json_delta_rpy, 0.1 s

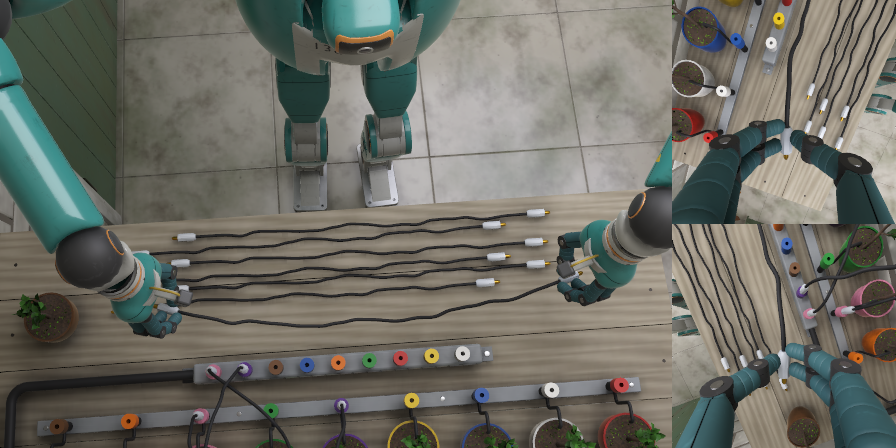R 528 -302 189, 11 17 -98, 95 -30 6, 5, tips 0 -12 145, 12 10 147, -12 11 146. L 529 274 191, 10 -17 -98, -96 -28 -5, 5, tips 0 14 144, 12 -7 146, -12 -9 146. Base. Camera 707 -79 1221, -27 2 -96, 8 100 0

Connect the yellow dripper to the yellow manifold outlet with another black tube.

{"right": {"position": {"x": 9.8, "y": 11.3, "z": 10.2}, "rotation": {"roll": 3.5, "pitch": -1.3, "yaw": -5.1}, "grip": 0.00}, "left": {"position": {"x": 9.1, "y": -1.3, "z": 9.4}, "rotation": {"roll": -3.7, "pitch": -1.0, "yaw": 4.8}, "grip": 0.00}}
